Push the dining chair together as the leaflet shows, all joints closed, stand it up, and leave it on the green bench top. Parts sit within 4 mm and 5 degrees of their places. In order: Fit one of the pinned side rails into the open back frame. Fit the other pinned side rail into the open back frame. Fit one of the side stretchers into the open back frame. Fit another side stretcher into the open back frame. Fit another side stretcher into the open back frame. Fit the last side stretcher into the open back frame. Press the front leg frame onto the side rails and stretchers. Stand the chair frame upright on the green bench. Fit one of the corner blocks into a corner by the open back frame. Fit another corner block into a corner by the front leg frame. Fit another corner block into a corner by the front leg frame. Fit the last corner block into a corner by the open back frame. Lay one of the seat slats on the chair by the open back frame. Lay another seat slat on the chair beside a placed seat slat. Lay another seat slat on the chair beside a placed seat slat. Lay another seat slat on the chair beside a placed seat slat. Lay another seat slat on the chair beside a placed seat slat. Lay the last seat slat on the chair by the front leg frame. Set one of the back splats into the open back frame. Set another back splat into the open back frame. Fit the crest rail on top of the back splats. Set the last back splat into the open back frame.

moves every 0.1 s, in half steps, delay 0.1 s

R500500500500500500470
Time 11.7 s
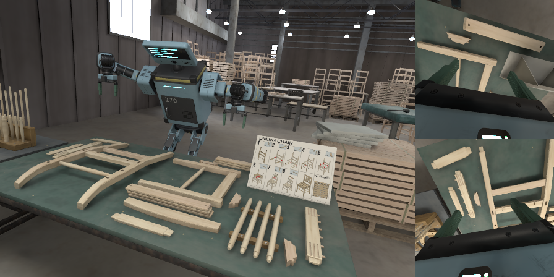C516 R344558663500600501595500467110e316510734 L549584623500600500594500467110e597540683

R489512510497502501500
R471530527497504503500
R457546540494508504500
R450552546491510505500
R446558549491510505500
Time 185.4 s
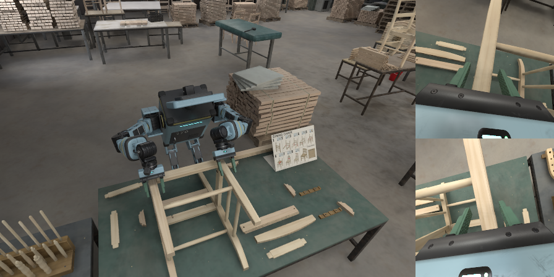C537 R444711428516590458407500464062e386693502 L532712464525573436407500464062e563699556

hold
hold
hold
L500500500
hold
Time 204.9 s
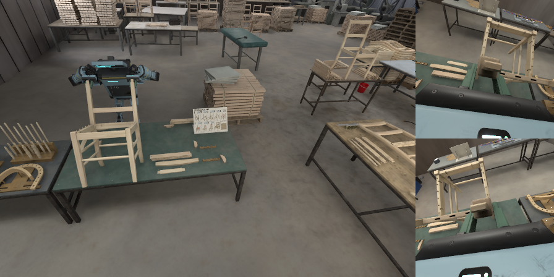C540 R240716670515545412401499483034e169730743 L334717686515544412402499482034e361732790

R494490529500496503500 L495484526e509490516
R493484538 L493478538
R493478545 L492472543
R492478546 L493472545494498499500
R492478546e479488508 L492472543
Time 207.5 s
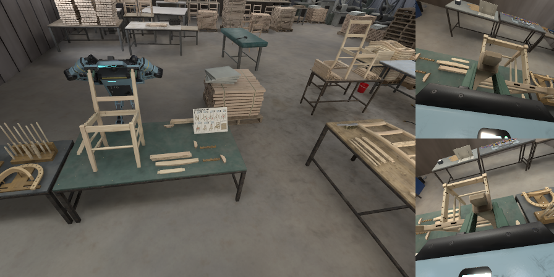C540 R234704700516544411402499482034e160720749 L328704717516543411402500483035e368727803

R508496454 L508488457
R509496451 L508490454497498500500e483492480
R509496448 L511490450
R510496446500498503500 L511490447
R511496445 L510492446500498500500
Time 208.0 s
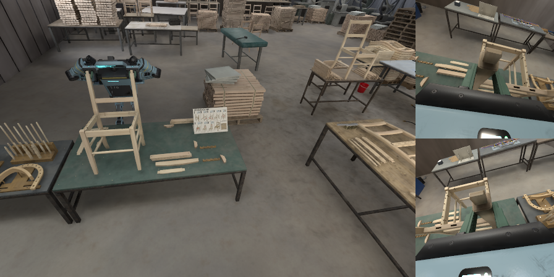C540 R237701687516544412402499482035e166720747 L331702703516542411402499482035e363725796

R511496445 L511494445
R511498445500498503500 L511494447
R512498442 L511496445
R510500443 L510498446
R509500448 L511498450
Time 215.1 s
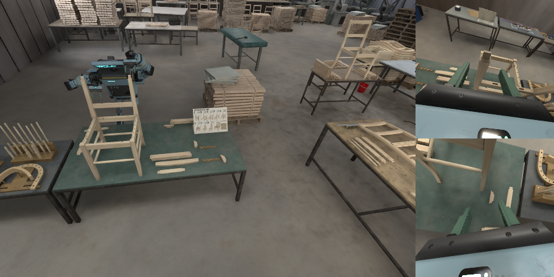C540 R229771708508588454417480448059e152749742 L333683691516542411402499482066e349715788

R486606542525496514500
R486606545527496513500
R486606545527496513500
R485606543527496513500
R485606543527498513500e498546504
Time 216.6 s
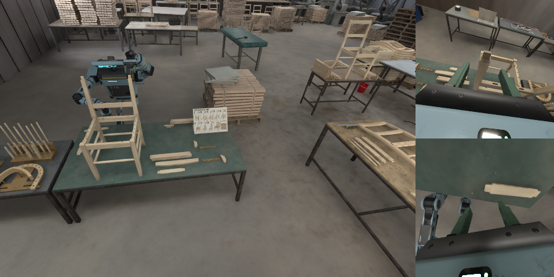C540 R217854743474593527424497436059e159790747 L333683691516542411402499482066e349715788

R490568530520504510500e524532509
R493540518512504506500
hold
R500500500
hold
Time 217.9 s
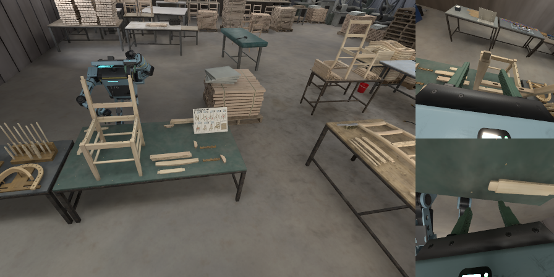C540 R216865748469587539422500437059e163795748 L333683692517542411402499481066e349715788

B508507518
B512511528
B516515538
B520518546
B523521554
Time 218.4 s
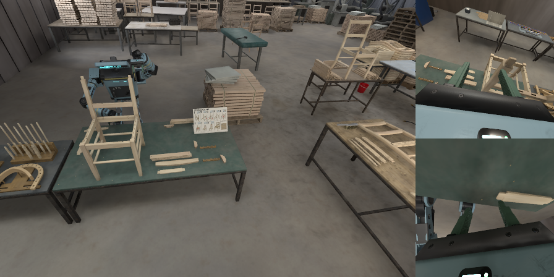C540 R235865741465587535430500429059e182795735 L358683698527542413405499470066e363715796

B526524560
B528527566
B530529571
B531531576
B533532580
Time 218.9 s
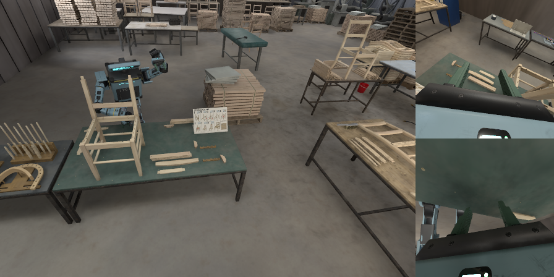C540 R280865733457587525450500413059e230795714 L410683722548542423415499447066e390715818

B534533581
B534534582
B534534582
B533533580
B532531578
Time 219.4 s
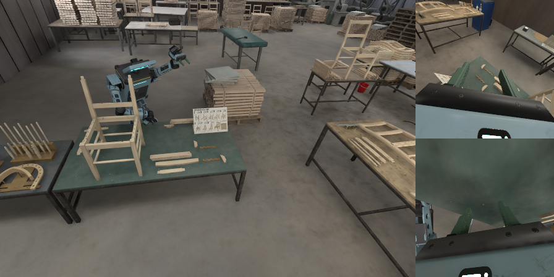C540 R335865738451587511479500402059e293795705 L462683767569542440435499424066e414715852

B531530574
B529528569
B526525563
B523522556
B520519548
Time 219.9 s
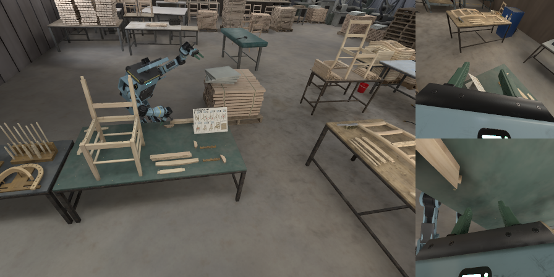C540 R377865755450587498503500400059e345795713 L493683814581542459455499410066e425715885

B517515539
B514512531
B510508522
B505504512
hold
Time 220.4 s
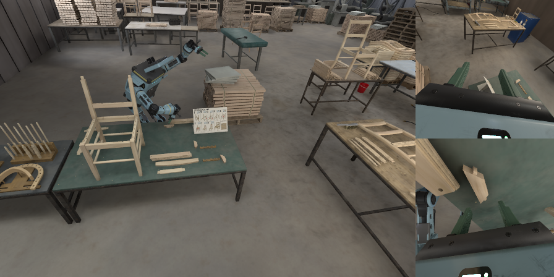C540 R393865765451587493514500401059e365795719 L503683836585542468465499406066e427715899

hold
hold
hold
hold
hold
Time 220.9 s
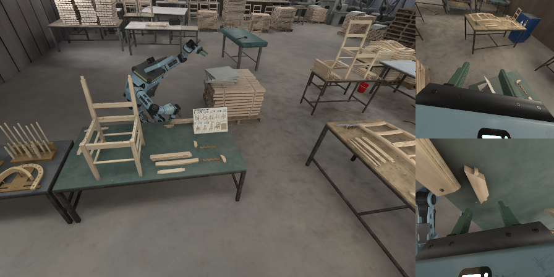C540 R393865765451587493514500401059e365795719 L502683836585542468465499406066e427715899

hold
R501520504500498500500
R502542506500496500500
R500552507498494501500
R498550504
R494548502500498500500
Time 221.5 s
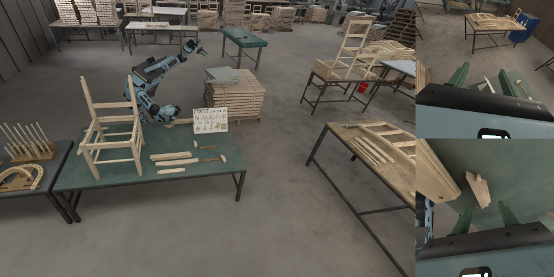C540 R393874766451586491517500401059e366799724 L502683836585542468465499406066e427715899

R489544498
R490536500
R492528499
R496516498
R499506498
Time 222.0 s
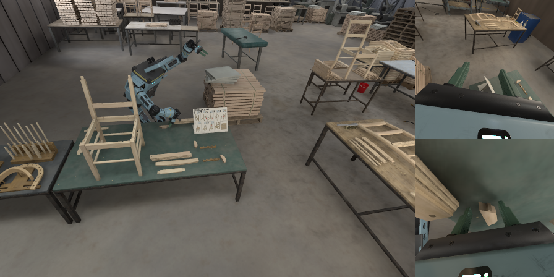C540 R391884766450586491517500401059e364803726 L502683836585542468465499406066e427715899

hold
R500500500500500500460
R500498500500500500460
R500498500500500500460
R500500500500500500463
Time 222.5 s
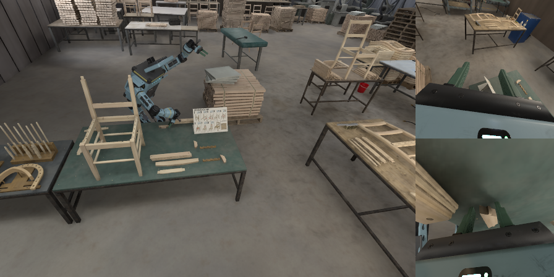C540 R391884766451587491517500401030e364803726 L502683836585542468465499406066e427715899

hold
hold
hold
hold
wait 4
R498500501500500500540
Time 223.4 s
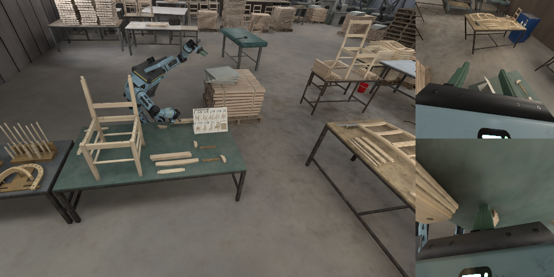C540 R391884766451586491517500401000e364803726 L502683836585542468465499406066e427715899

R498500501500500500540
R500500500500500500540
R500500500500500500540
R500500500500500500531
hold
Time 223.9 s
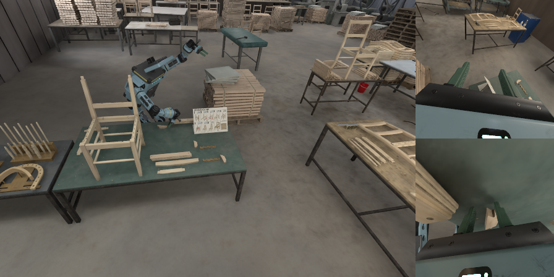C540 R390884766451587491517500401056e364803726 L502683836585542468465499406066e427715899

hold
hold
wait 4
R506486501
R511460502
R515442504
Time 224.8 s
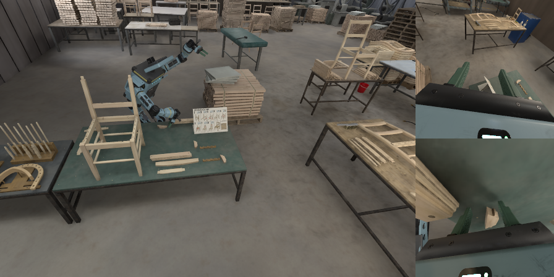C540 R392880766451587491517500402059e365802725 L502683836585542468465499406066e427715899

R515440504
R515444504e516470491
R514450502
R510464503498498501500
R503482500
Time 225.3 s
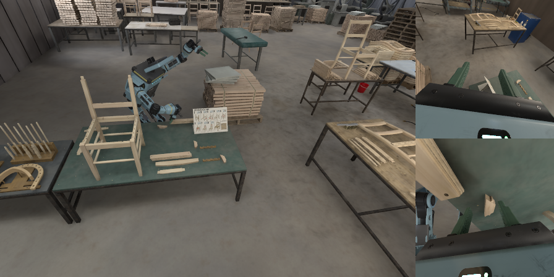C540 R395866767451586490518499402059e368795723 L502683836585542468465499406066e427715899

R501496502500500500500
R500500500
hold
R485498493500504500500
R461492487500512500500
R439490481501520502500
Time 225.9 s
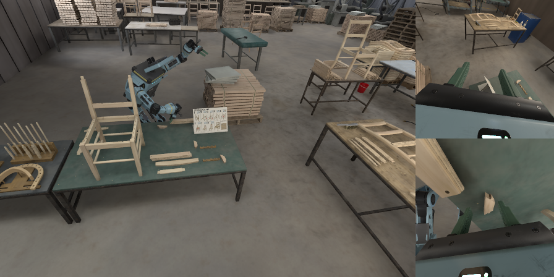C540 R393865766451586491515499401059e365795719 L502683836585542468465499406066e427715899

R431488476501522502500
R432496478500522500500
R437510485500522500500
R453516490500518500500
R478510494
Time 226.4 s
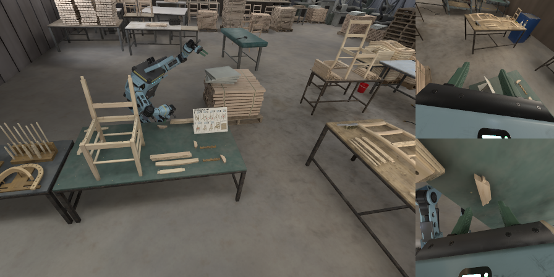C540 R376865761450587502496499400059e350796707 L502683836585542468465499406066e427715899

hold
hold
hold
R496520501
R490542500
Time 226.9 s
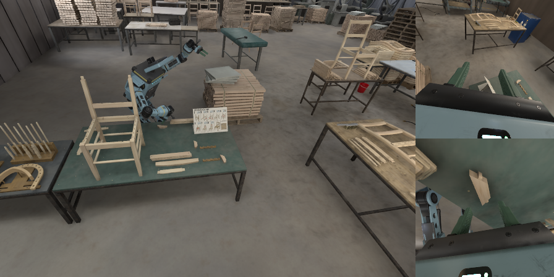C540 R375866761450587503494499400059e349797707 L502683836585542468465499406066e427715899

R486550501503500500500
R488550501
R488548501500500500500
R488544501
R491534502e500508507
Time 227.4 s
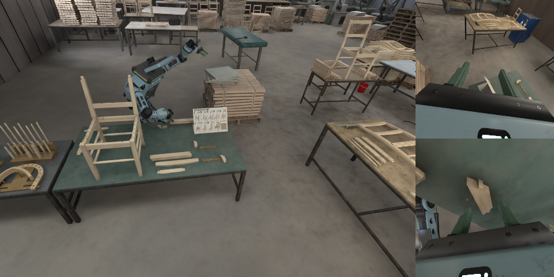C540 R371879761450586503494500400059e347802710 L502683836585542468465499406066e427715899

R493526500
R497516500
hold
R500500500
R500500500500500500460
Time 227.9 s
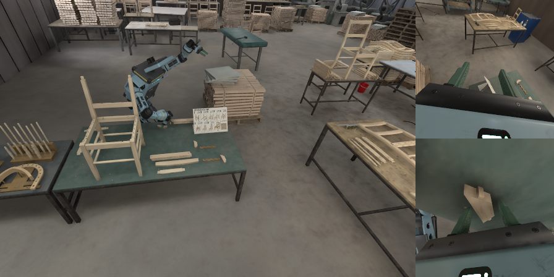C540 R370884761450586503494500400059e347803711 L502683836585542468465499406066e427715899

R500500500500500500460
R500500500500500500460
R500498500500500500461
hold
hold
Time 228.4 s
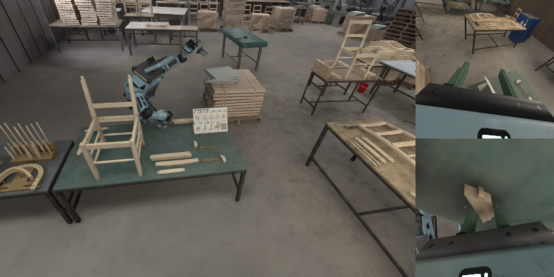C540 R370884761450586503494500400034e347803711 L502683836585542468465499406066e427715899

R500500500
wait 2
R500482500 L494530509502500509493
R500460500 L486564518504498519500
R500446500 L483584525506496525500
R500442500 L482590526507496530500
R500442500 L479598525508496531500
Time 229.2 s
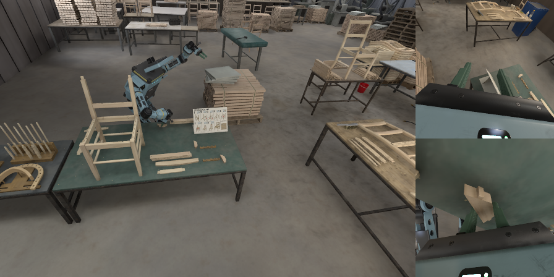C540 R370875761450587503494500400034e347799707 L499696840579554471467497406059e429721905

R500448500 L476602525506496532500
R500466500 L476604528506494532500e504532532
L476606528506492532500e502530530
L476608528509492533500
L476608525508494534500
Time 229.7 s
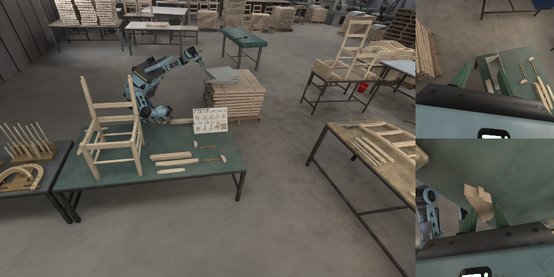C540 R370866761450586503494500400034e347796705 L493724847561576479473495404059e431730913

L479608525508492534500
L480608527508492534500
L482606526508492534500
L482604526506492532500e504532512
L485604526508490531500e503530510
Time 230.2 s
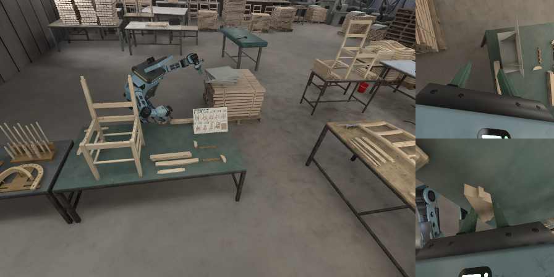C540 R370866761450586503494500400034e347796706 L488753854536593489482495402059e432741917

L488600524508490531500
L491594524508490531500
R500500500 L494588522508490531500
L497578520506492528500
L497566517507492522500
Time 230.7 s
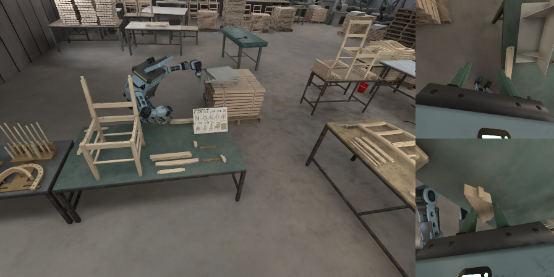C540 R370866761450586503494500400034e347797705 L485779860508600498492498400059e434750917

L498538511504496512500
L500512503501498504500
L500500500
hold
hold
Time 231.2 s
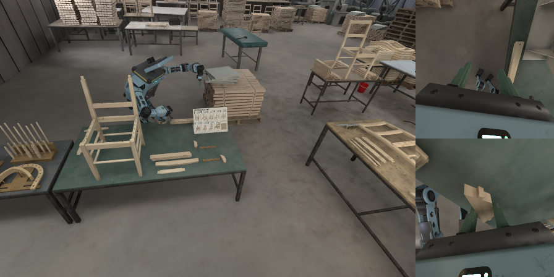C540 R370866761450586503494500400034e347797705 L485786862500600500495500400059e434752916

hold
B500501498
B501503494
B503506488
B505509481
B506513474
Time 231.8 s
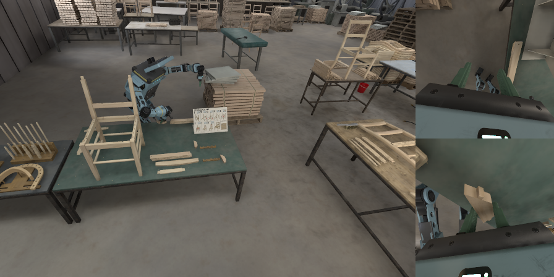C540 R369866761450586505490500400034e344797706 L487786858500600500492500400059e439752914

B508516468
B509519463
B511521457
B512524451
B513527445
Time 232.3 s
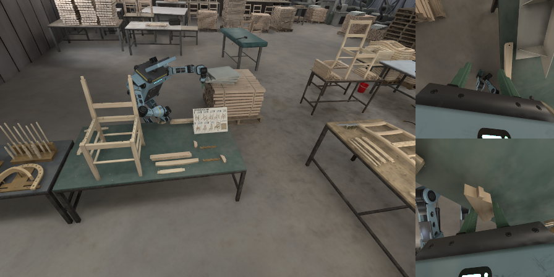C540 R367866762451586512476500403034e334797711 L498786840500600500477500403059e458752902

B515529441
B516531437
B517532434
B518534430
B519535427
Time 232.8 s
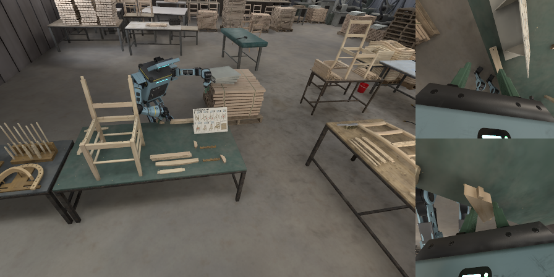C540 R363866763456586523453500412034e319797722 L509786809500600500455500411059e485752878

B520537424
B520537423
B521538422
B521538421
B521538420
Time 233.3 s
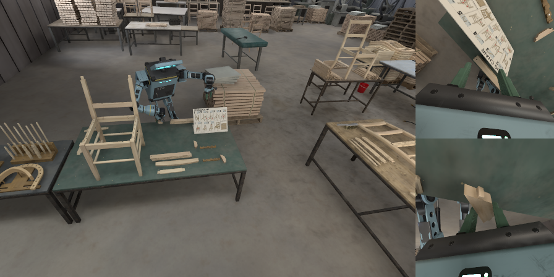C540 R359866766464586535430500429034e305797739 L512786768500600500431500427059e509752841

B520538421
B520538423
B520537424
B520536425
B519535427
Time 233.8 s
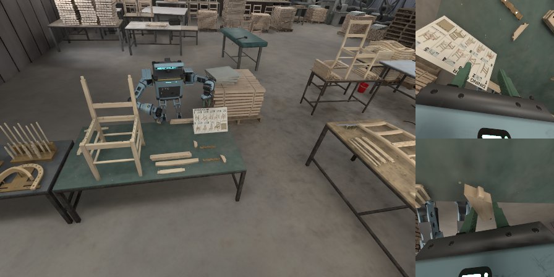C540 R356866770476586544412500452034e297797760 L503786728500600500413500450059e521752799

B518534430
B517532434
B515530439
B514528443
B513525448
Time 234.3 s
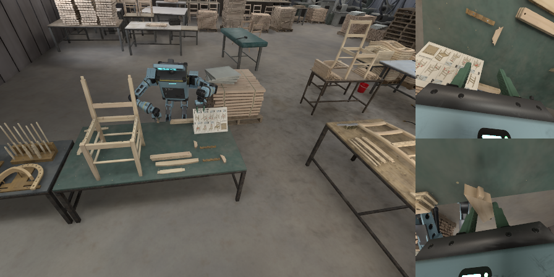C540 R355866774487586549403500474034e295797778 L488786698500600500404500472059e522752763

B512523453
B510520459
B508517465
B507515471
B506512477
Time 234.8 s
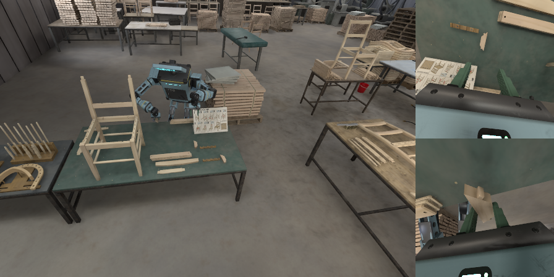C540 R354866777494586550401500489034e296797790 L474786681500600500401500487059e518752741

B504508483
B502505490
hold
hold
hold
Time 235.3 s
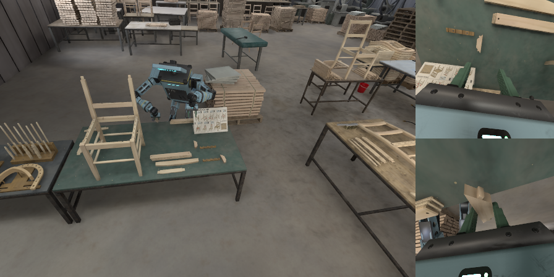C540 R355866777496586550400500492034e296797792 L471786678500600500400500490059e517752736

hold
L504530502
L508562504
L512584506500498500500
L512590506
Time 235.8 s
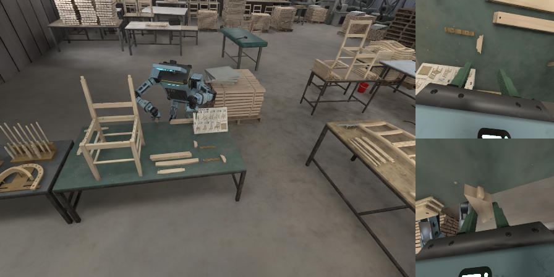C540 R355866777496586550400500492034e296797792 L472797679500600500401500490059e520757737

L513594508500498500500
L515598507500498500500e518534514
L515602507e515532514
L513604508500498500500
L514606509
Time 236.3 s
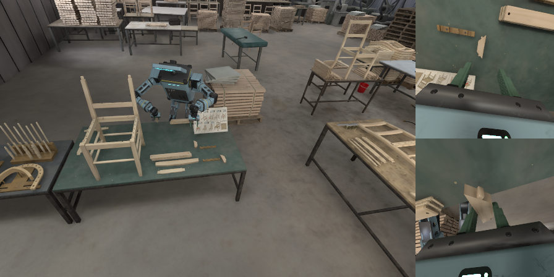C540 R355866777496586550400500492034e296796792 L476823681500600500401500488059e524767741

L513604508500498500500
L512604506498498501500
L509600506498498501500
L509598506500498500500e491530502
L508592504500498500500e486530498
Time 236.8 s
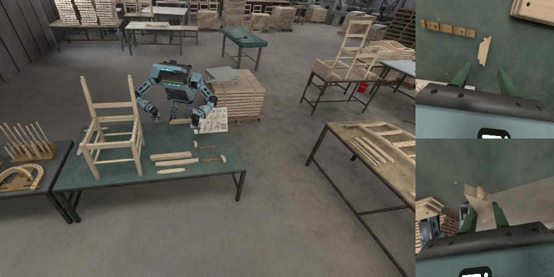C540 R355866777496586550400500492034e296797792 L479851682500600500401500486059e523778743

L506582501500498500500
L502570503
L502542503
L501514502
hold
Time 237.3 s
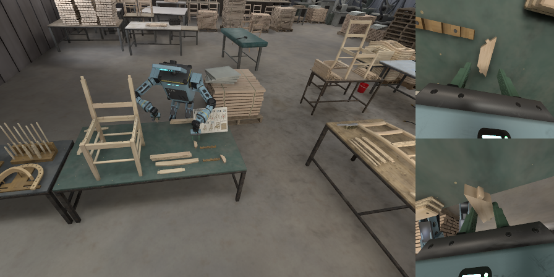C540 R355866777496586550400500492034e296797792 L480866683500600500401500485059e520784743

hold
hold
L500520497
L500542497499498498500
L500552500
L500550500
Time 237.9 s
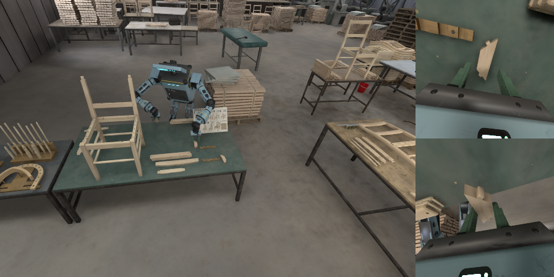C540 R355866777496586550400500492034e296797792 L480873683501600500401501484059e517787743

L502548499498500501500
L500544500
L500536500
L498528501
L500516500
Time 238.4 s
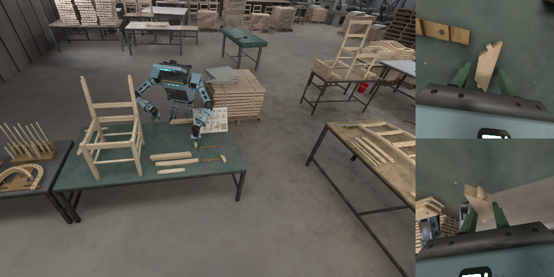C540 R355866777496586550400500492034e296797792 L480883682500600499401500484059e513793743

hold
hold
L500500500500500500460
L500500500500500500460
L500500500500500500460
L500500500500500500460
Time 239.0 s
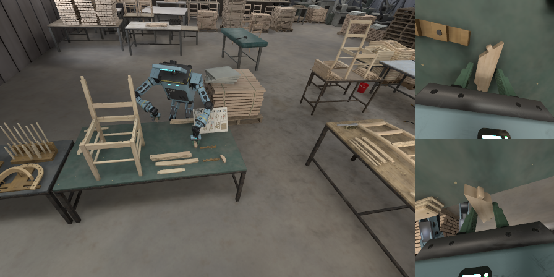C540 R355866777496586550400500492034e296797792 L480884682500600499401500484037e513793743

L500500500500500500490
L500500500500500500490
L500500500500500500490
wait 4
R486472495 L500480500
R473444487 L500460500
R465428483 L500444500e523468498
